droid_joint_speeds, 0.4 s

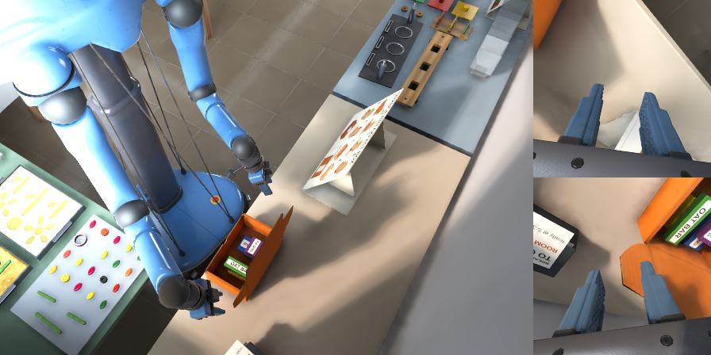R joints 17 29 86 21 -107 -59, 616 -302 228, 21 30 -93, -76 65 3, 40. L joints -21 -5 111 -12 -90 61, 450 124 113, 33 10 -94, -64 75 -15, 40. Torso joints 731. Base. Camera 940 -435 1507, -32 37 -87, 78 63 -2

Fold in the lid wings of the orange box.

[-0.02, 0.22, -0.41, 0.12, -0.05, -0.66, 0.58, 0.53, -0.17, 0.34, 0.73, 0.38, -1.73, 0.58, 0.000, 0.000, 0.000, 0.000]
